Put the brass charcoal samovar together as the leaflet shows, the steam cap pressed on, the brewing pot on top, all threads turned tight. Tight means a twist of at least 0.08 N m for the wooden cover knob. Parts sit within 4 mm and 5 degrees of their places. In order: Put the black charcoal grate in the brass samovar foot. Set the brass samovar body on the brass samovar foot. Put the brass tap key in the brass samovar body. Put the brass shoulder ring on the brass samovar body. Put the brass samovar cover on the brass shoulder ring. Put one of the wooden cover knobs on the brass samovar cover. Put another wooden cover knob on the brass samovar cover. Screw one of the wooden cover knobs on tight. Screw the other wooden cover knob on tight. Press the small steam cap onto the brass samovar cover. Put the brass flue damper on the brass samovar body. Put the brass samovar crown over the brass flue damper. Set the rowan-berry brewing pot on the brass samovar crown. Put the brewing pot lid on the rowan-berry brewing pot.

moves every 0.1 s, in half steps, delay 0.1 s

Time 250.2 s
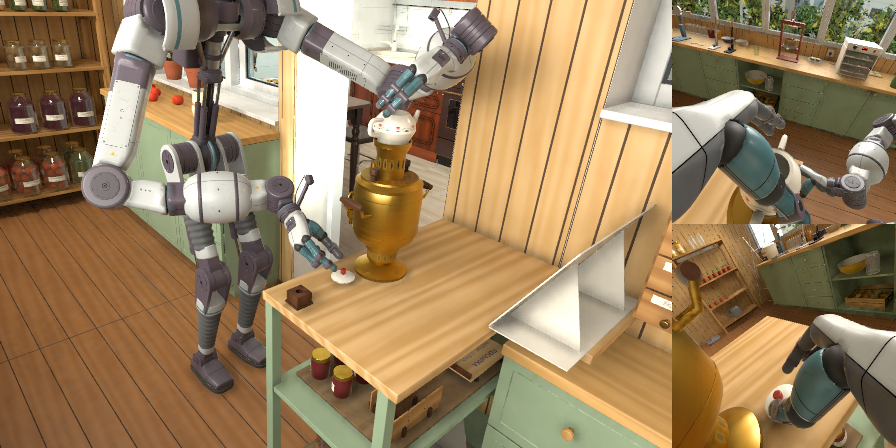C526 R506666534578559480475500403027t521525653i522591655m509554593e359629553 L534563553441578522534499594119t521514652i534371654m509370654e557576661

L451508564
L474530578
L487546586e497532597
L496552591
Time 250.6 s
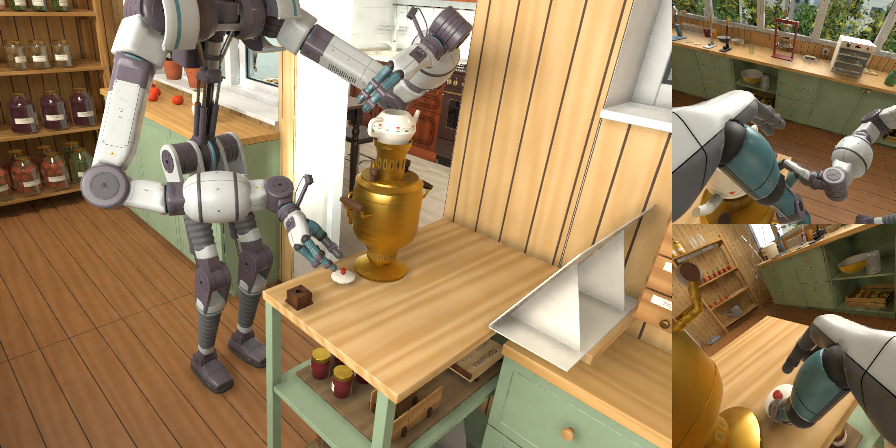C526 R506666534578559480475500403027t521525653i522591655m509554593e359629553 L526567568441578521534499594119t521514652i534371654m509370654e557582676

L497552594
L495554593
L496554591
L496554591
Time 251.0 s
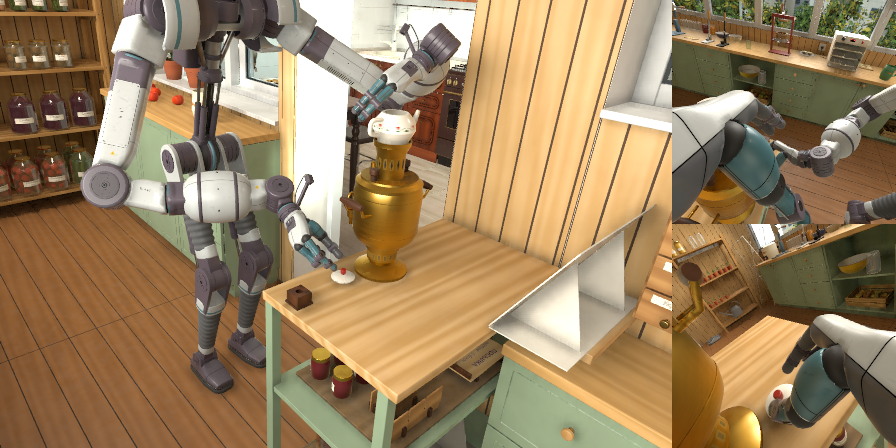C526 R506666534579559480475500403027t521525653i522591655m509554593e359629553 L525578587441578521533500594119t521514652i534371654m509370654e554588699

L496554591
L495554593
L496552591
L496550587
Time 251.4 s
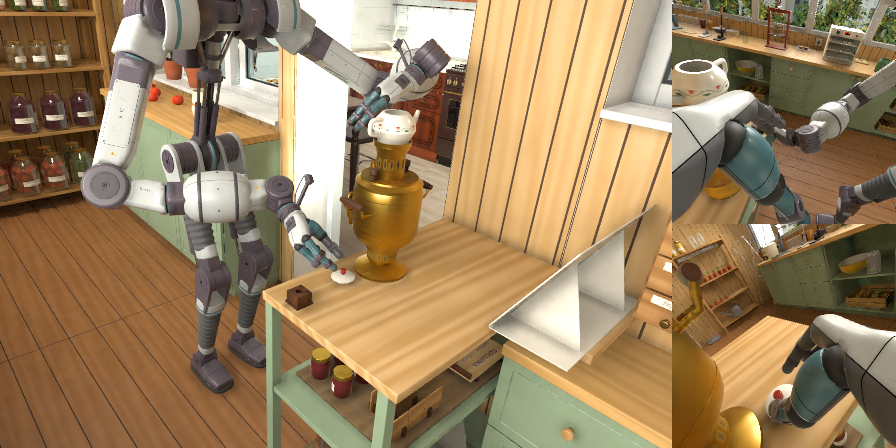C526 R506666534579559480475500403027t521525653i522591655m509554593e359629553 L524589607441578521533500594119t521514652i534371654m509370654e548588722

L496546580
L497534559
L499522537
L500510516
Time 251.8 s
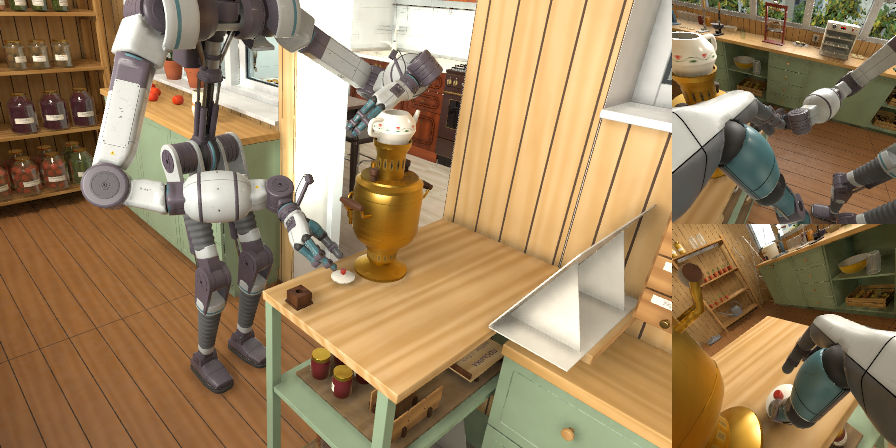C526 R506666534579559480475500403027t521525653i522591655m509554593e359629553 L524596620441578521533500594119t521514652i534371654m509370654e544586737

hold
hold
hold
R514518499499498497500t500503500i500496500
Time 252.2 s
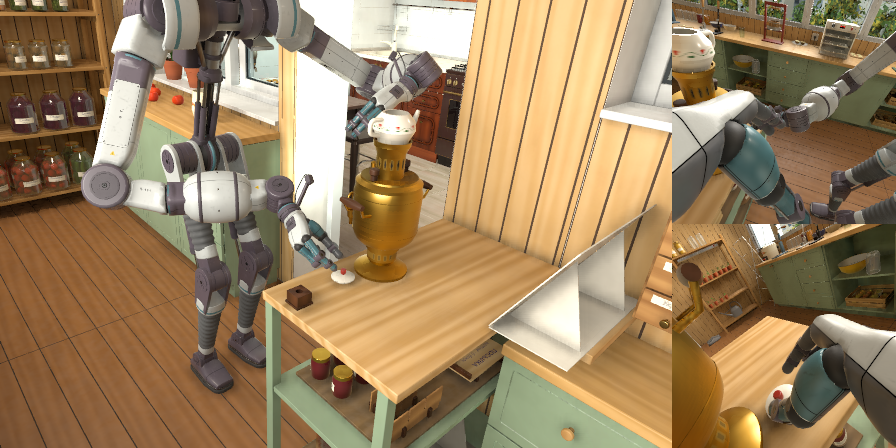C526 R506666534578559480475500403027t521525653i522591655m509554593e359629553 L524597620441578522534500594119t521514652i534371654m509370654e543586737

R526534495t500506500i501493500
R526536495t500506500i501493500e524508503
R519522495t500505500i501493500
R508512498t500504500i500493500
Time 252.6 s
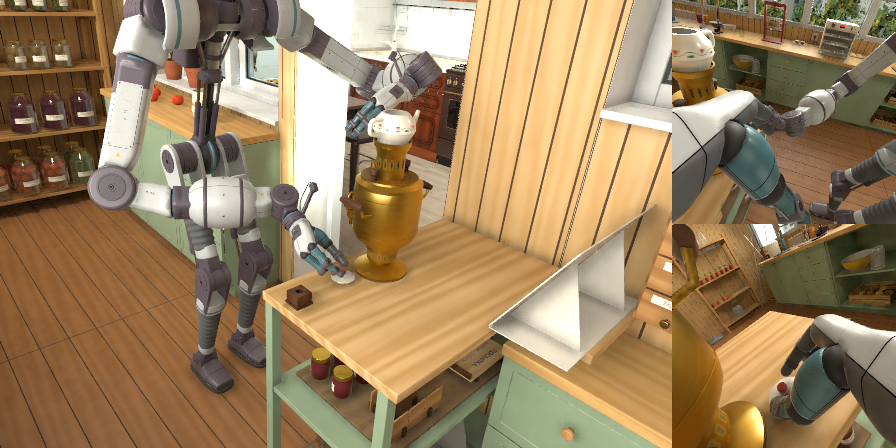C526 R511672533579558480476500403017t521531653i523583655m509554593e363630554 L524597620441578522534499594119t521514652i534371654m509370654e544586737

Rt500504500i501493500
Rt500504500i501493500
Rt500505500i501493500
Rt500505500i501493500
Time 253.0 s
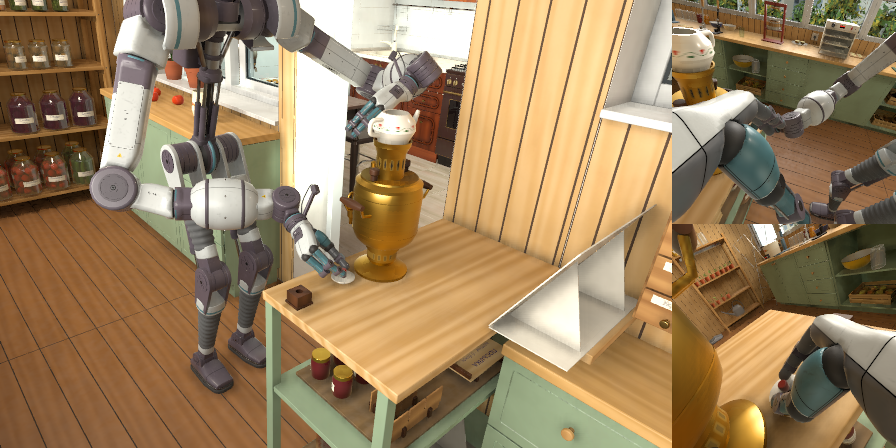C526 R511672533579558480476500403009t521535653i524575656m509554593e363630554 L523597620441578522534499594119t521514652i534371654m509370654e544586737

Rt500505500i501493500
Rt500505500i501493500
Rt500501500i500497499
Rt500506498i501492497m500501499
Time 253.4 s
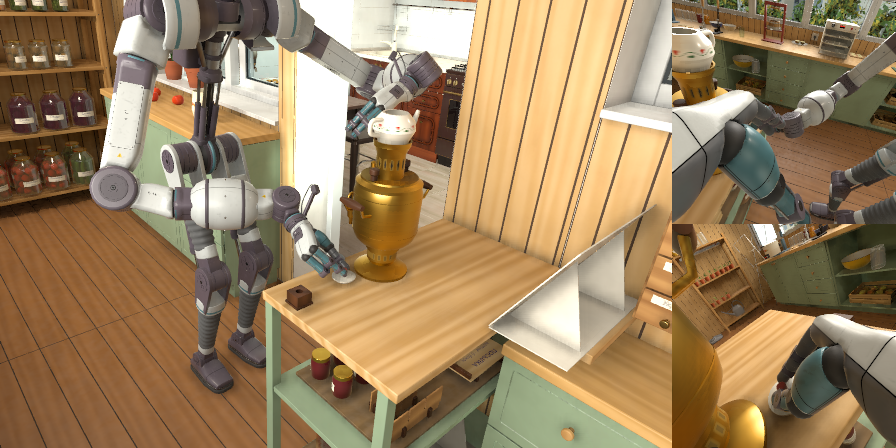C526 R511672533579558480476500403003t522538654i524570657m509554593e363630554 L524597620441578522534499594119t521514652i534371654m509370654e544586737

Rt501511497i502488495m500500496
Rt501512497i501494497
Rt501510498i501496498m500500496
R500498500t500511497i501492497m500500496
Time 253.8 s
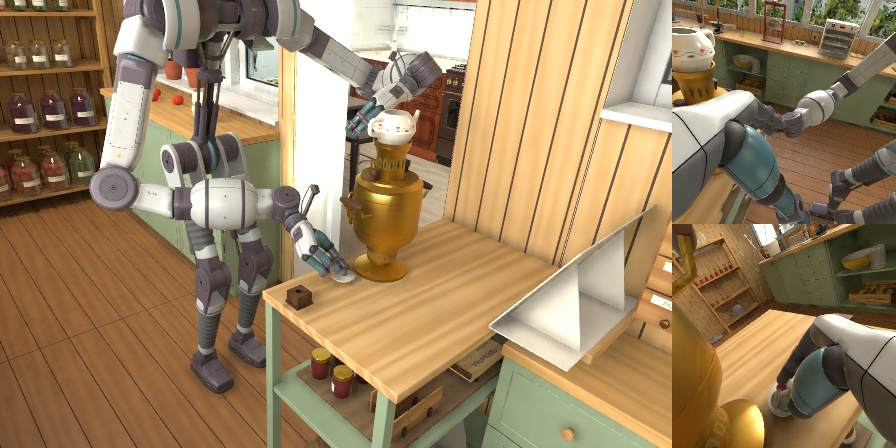C526 R511672533579558481476500403002t522539653i524570656m509554589e363630554 L524597620441578522534499594119t521514652i534371654m509370654e544586737

R501488498t500507498i501493497m500500496
R498472499m500500496
R489452503500498500500m500500496
R475436506m500500496e474482477
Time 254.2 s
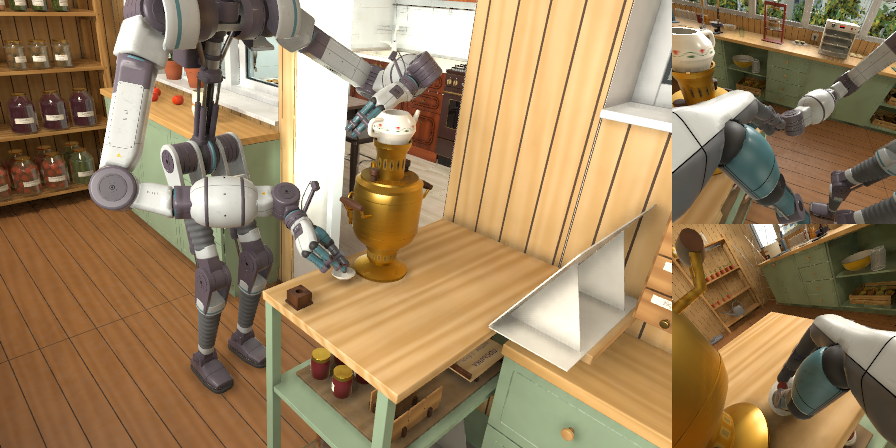C526 R510667533579558481476500403002t521539653i524570655m509554584e362630553 L524597620441578522534500594119t521514652i534371654m509370654e544586737

R456424511500496500500e455472470
R440420515500494500500t501508498i501491498m500501497e437466469
R436418517500492500500t501509498i502489497e433462468
R442412514500492500500t501511497i502488496m500501498e441462466
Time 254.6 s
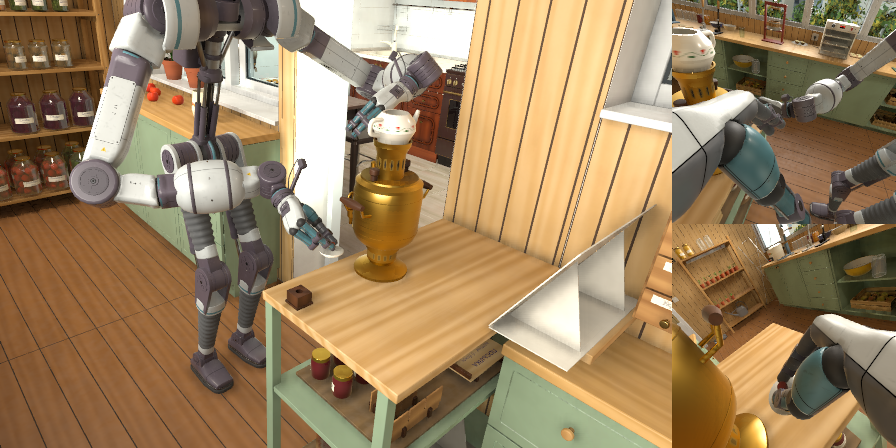C526 R499651536580558484480500402003t521539653i524570655m509555580e351623547 L524597620441577522534500594119t521514652i534371654m509370654e543586737

R456406511500492500500t501512497i502487496m500501499e456462464
R467404508500492500500t502514496i502486495e471464463
R482396503500492500500i502485495e488466462
R493392500500492500500e502468462
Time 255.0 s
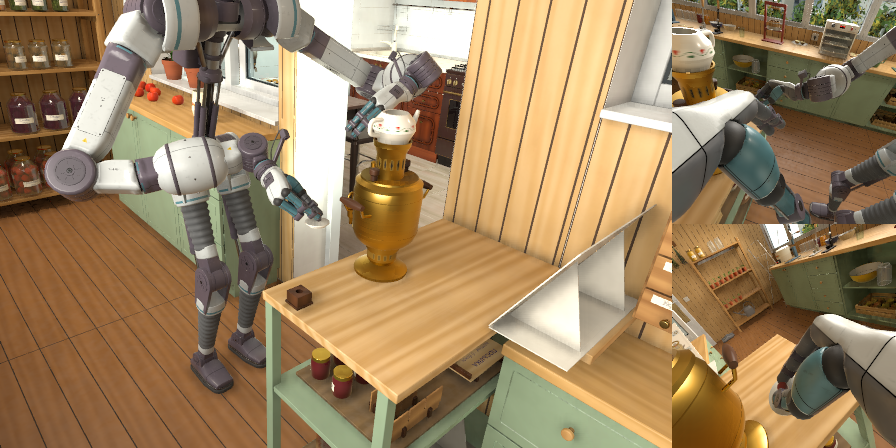C526 R492630538581558489486500401003t521539653i524569655m509556579e344616539 L524597620441578522534500594119t521514652i534371654m509370654e544586737

R499388497500492500500e515470460
R502390497500492500500e522472460
R510394495500492500500e531474460
R519398488500492500500t502512497i502488496e541476460
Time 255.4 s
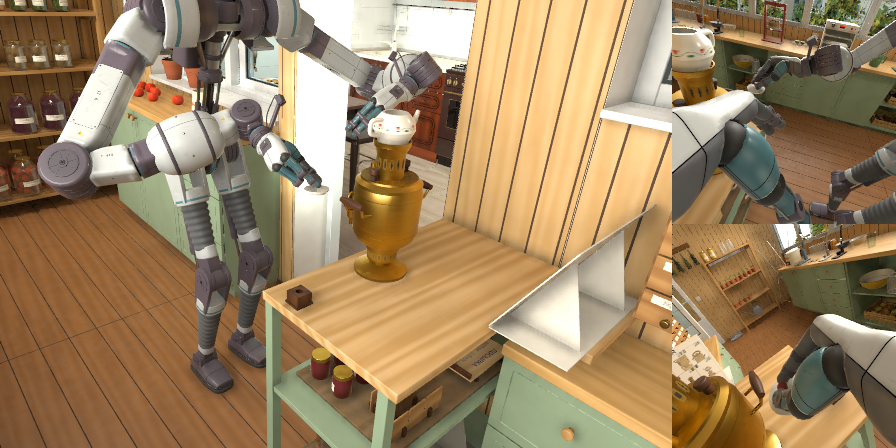C526 R492608538581558493491500400003t521539653i524569655m509556579e348610531 L524597620441577522534499594119t521514652i534371654m509370654e544586737

R529402483500494500500t502508498i501492497m500500499e554476458
R536404480500494500500t502507498i501493497e561476458
R538400481500492500500t502509498i501491497e566472461
R535400489500492500500t501507498i501492497e568472462
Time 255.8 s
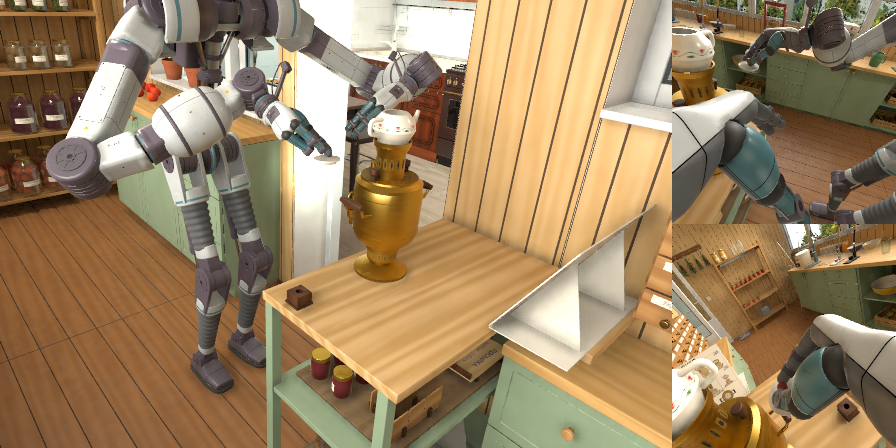C526 R499587534581558497496500400003t521539653i524569655m509556578e361605523 L524597620441578522534499594119t521514652i534371654m509370654e544586737

R533404504500492500500t502509498i502491497m500500501e575476469
R532412517498492499500t501507499i501492498e581480475
R533426530498492499500e585486484
R535440538500494500500e588490490
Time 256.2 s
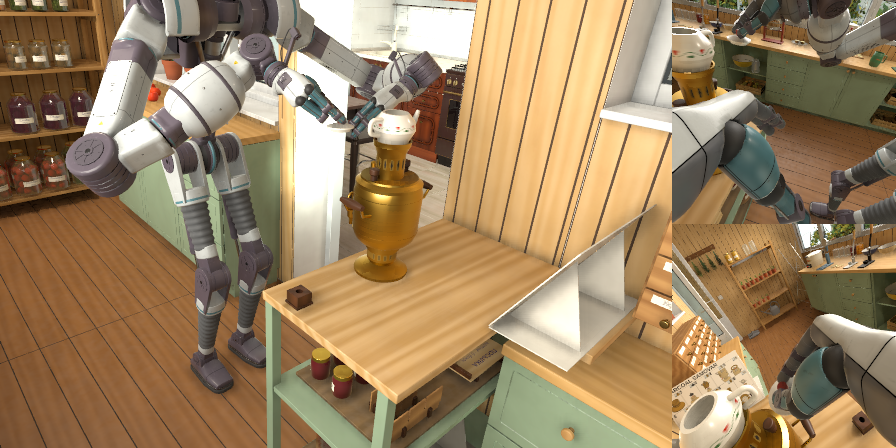C526 R506569537581558502502500400003t521539653i524570655m509556579e377600517 L523597620441577522534499594119t521514652i534371654m509370654e544586737

R553452540500494500500t502507498i501493498e596490500
R571464537500492500500e602492506
R591472532500492500500e606492511
R599476525500492500500e604488514
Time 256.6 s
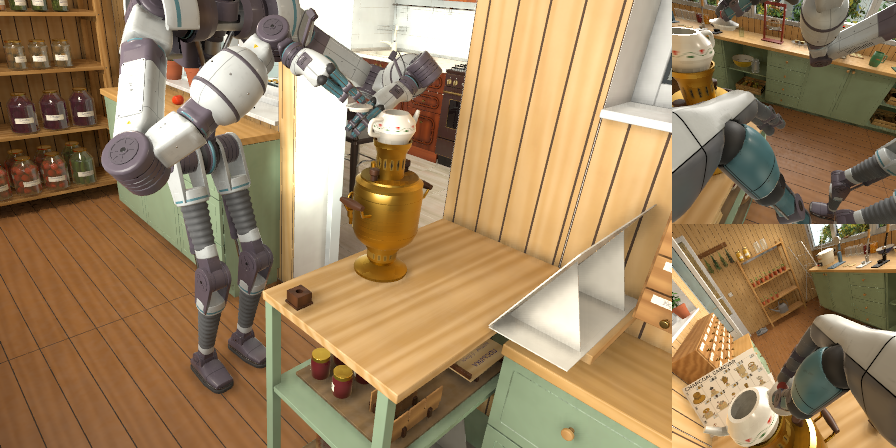C526 R520561544581558506507500400003t522539653i524570656m509556579e399599518 L523597620441577522534499594119t521514652i534371654m509370654e544586737

R597478522501492498500t501508498i501491497e592486514
R584490521501494498500t502510497i502490496e572490516
R551508512t502511497i502489496
R518518504t502513497i502488496
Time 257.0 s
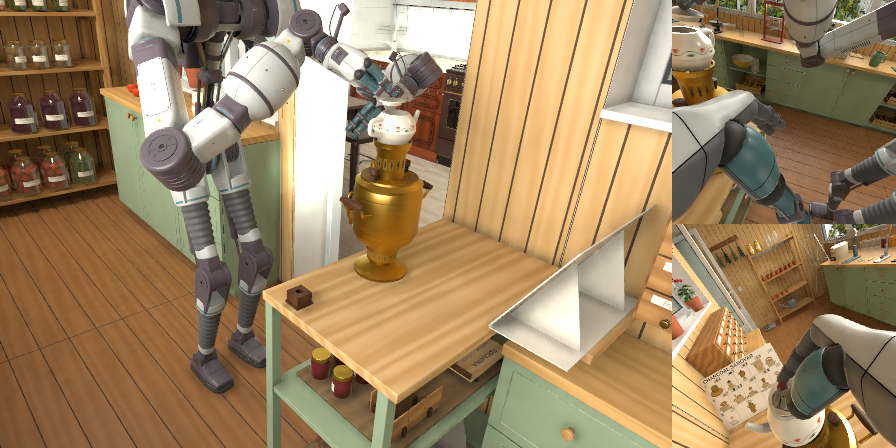C526 R538558549581558509511500401003t522539653i525569655m509556579e414596521 L524597620441578522534499594119t521514652i534371654m509370654e544586737

R498520499t502514496i502486495
R497508498t501509498i501490497m500500499
Rt501506499i501493498
Rm500499500
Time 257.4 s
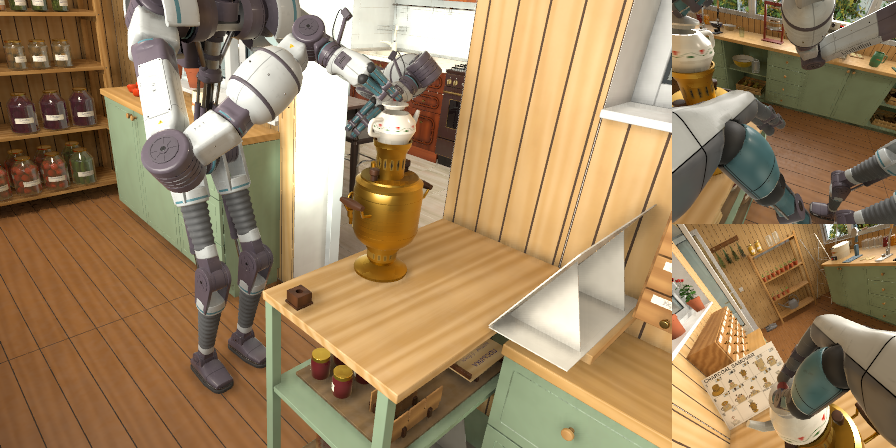C526 R537561548581558509511500401003t521539653i524569655m509556578e413598521 L523597620441578522534499594119t521514652i534371654m509370654e544586737

Rm500500501
hold
R499502497
R501508494
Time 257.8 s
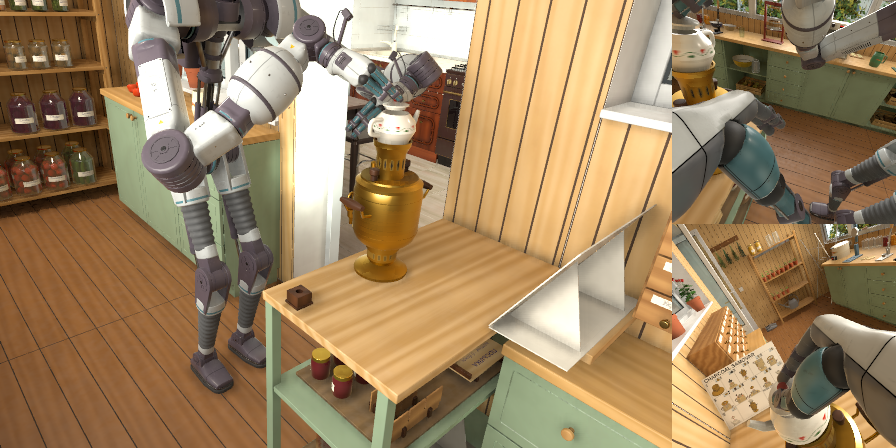C526 R538561548581558509511500401004t521539654i524569655m509556579e413598521 L524597620441578522534500594119t521514652i534371654m509370654e544586737

R501514494
R502518497
R501516498
R500512500
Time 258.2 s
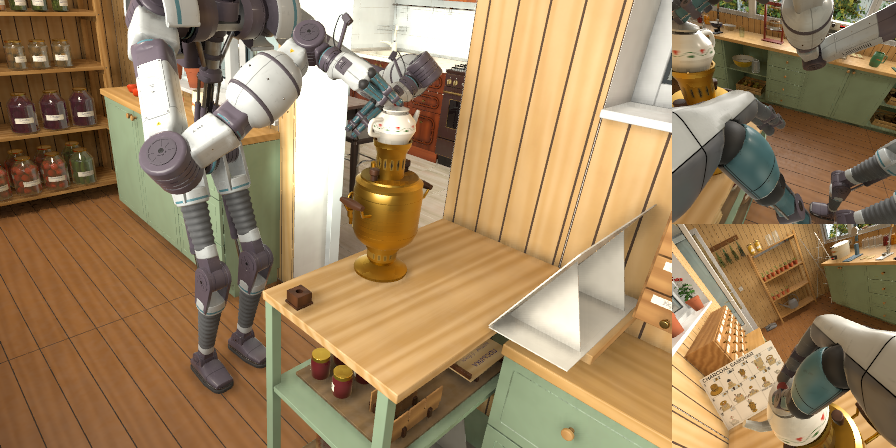C526 R538565547581558509511500401004t521539654i524569655m509556579e411600522 L524597620441578522534499594119t521514652i534371654m509370654e544586737

R500506500
hold
hold
hold
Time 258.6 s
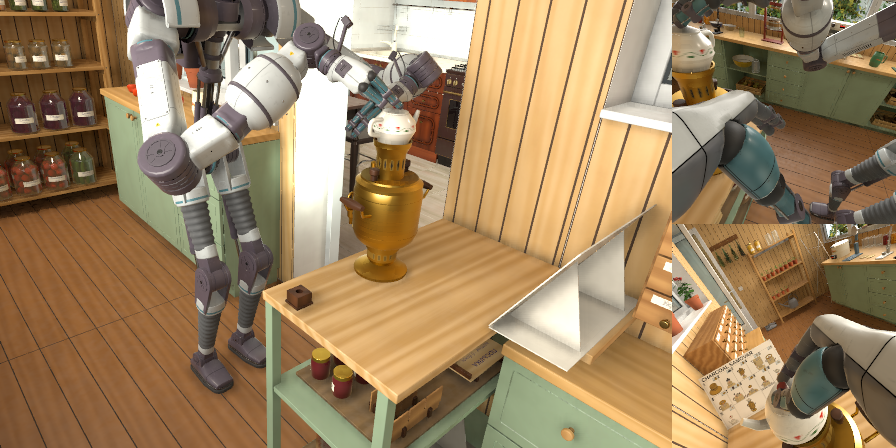C526 R538565548581558509511501401004t522539654i524570655m509556579e410600522 L524597620441578522534499594119t521514652i534371654m509370654e544586737

Rt500504499i501496499 L494496513
Rt499500500i500499500 L487490532
Rt500499500i500501500 L478482559
L470474580
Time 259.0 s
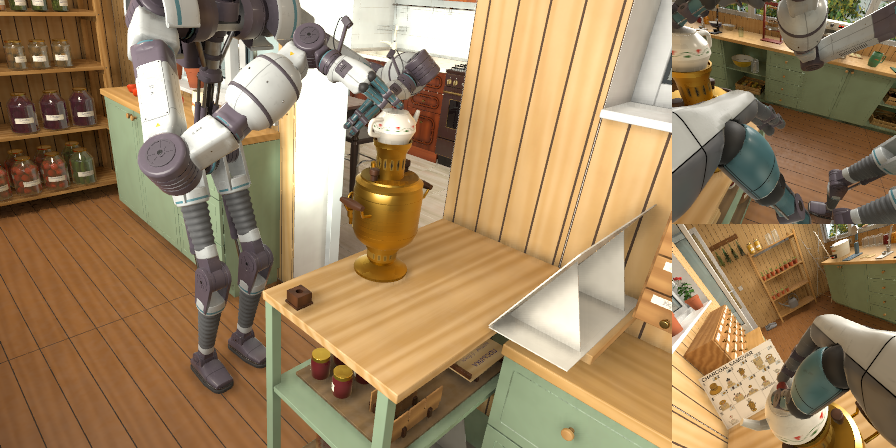C526 R538565547581558509511501401005t522538654i524570656m509556579e410600522 L521595627441578522534499594119t521514652i534371654m509370654e542581745

Rt500499500i500501500 L468472583
Rt500499500i500501500 L471476574
Rt500495500i499505500m500500501 L476480563
Rt499493500i498513499m500501504 L481484550
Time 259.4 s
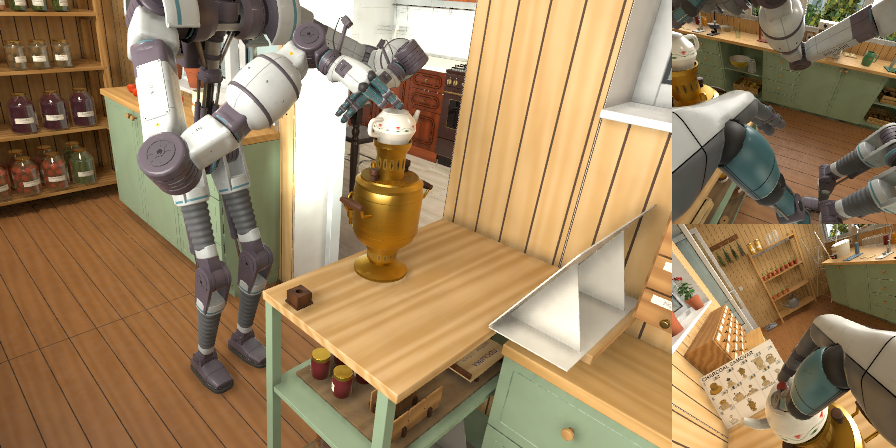C526 R538565548581558509511500401008t522536654i524572656m509556580e410600522 L515590643441578521534500594119t521514652i534371654m509370654e537565763

Rt499491500i498514499m500499508 L486490534e488438542
Rt500492499i499512499m500499505 L492496516
Rt500496500i499506500m500497506 L499498506
Rt500499500i500502500m500498505
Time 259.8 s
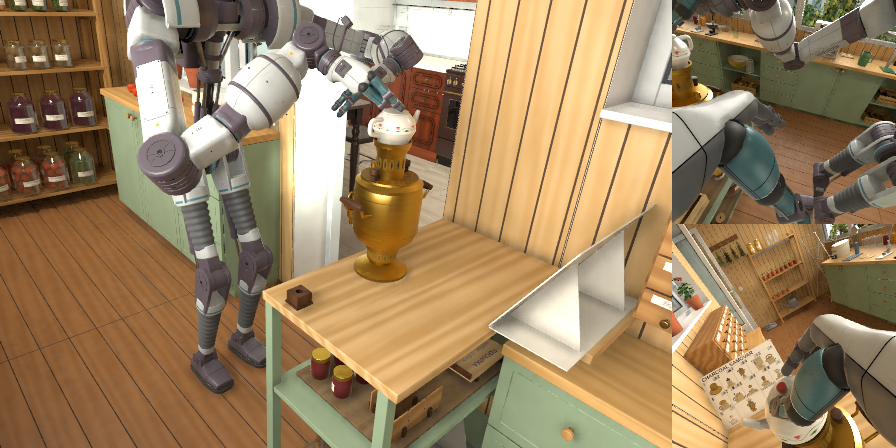C526 R538565548581558509511500401024t522526653i522587655m509555587e410600522 L513588647441578522534500594119t521514652i534371654m509370654e536556769

Rt500502500m499500506
Rm499500503
R497498501m500501502
R493490500e498490492
